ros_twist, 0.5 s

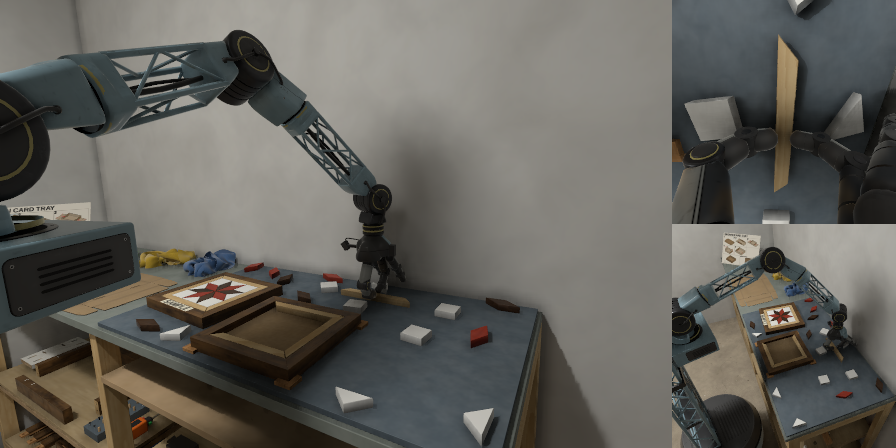R 819 -257 30, 1 0 -100, 98 -21 1, 14, tips 0 -20 159, 30 124 157, 0 17 161, -30 125 157. Base. Camera -181 -535 420, 92 36 -17, 36 -93 -4

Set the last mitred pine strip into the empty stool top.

twist: {linear: {x: 0.001, y: -0.001, z: 0.017}, angular: {x: 0.00, y: 0.00, z: 0.00}}
gripper: {position: 0.000}
thumb: {thumb_x: 0.000, thumb_y: 0.005, thumb_z: -0.005}
index: {index_x: 0.000, index_y: -0.020, index_z: 0.015}
middle: {middle_x: 0.000, middle_y: -0.009, middle_z: -0.007}
ring: {ring_x: 0.000, ring_y: -0.022, ring_z: 0.017}
cmd_vel: {linear: {x: 0.000, y: 0.000}, angular: {z: 0.000}}
